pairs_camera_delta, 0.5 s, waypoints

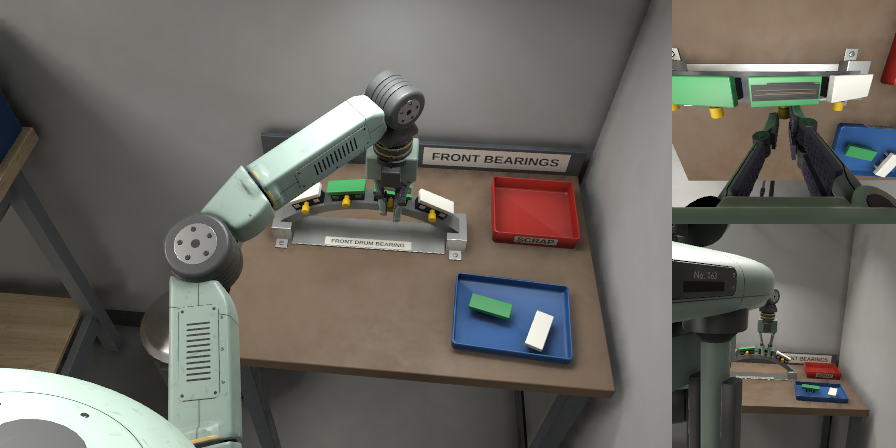R 98 -32 1137, 4 63 78, 99 6 -11, 12. Camera 1837, -4 -64 -77

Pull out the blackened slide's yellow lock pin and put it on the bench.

position x=-5 y=+32 z=-25 rotation rx=-0.7 ry=+0.2 rz=+0.7 grip=-12
